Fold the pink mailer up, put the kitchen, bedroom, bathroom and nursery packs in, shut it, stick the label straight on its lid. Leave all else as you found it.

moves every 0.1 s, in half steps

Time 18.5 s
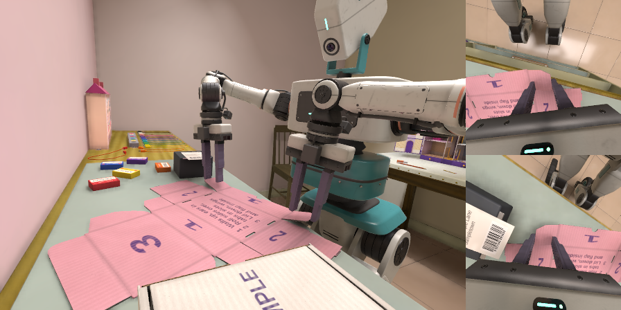C512 R489560430509599492572488431044e480481509 L544560377492599508572512432044e600498316

R523454479482500483500 L477452521516500518500
R530456472481500479500 L470454528519500521500
R539462465479498477500 L461460535521502523500
R546476458479498477500 L456476542521502521500
R549494455481500479500 L451492545519500519500
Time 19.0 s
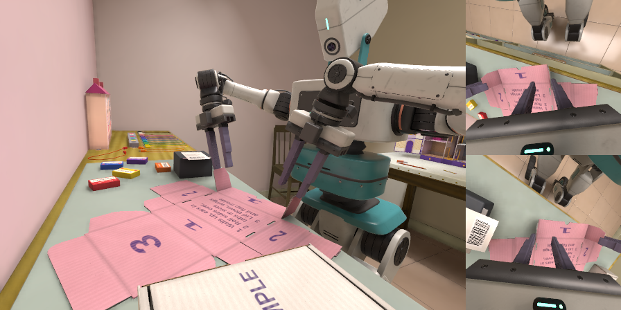C512 R497549422524594476568466435042e481482513 L536549385475594523568534435042e604497315

R547516456486500484500e494510487 L451514545514500514500e479516505
R542534462492500489500 L458532540511500510500
R533550470 L467550530
R528538474 L472540526
R519536482 L481536519
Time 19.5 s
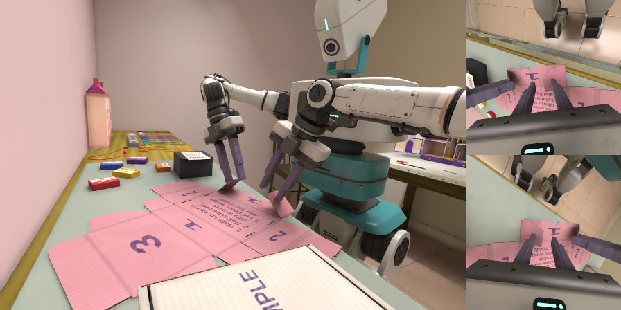C512 R507557413530591471566458437042e479485507 L527557394470591529566542438042e596502317

R512536488 L488534512
R505528493 L493526505
R504518499 L498518502
R502510500 L498512500
hold
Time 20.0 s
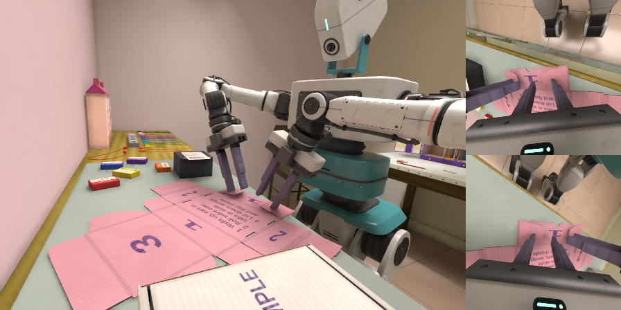C512 R508562412530591471566458438042e478487505 L526562395470591529566542438041e594506318

hold
R500486502 L500484500
R497462504 L503462496
R487432508e510474518 L510432487
R472416514e513466520 L516416472498500500500
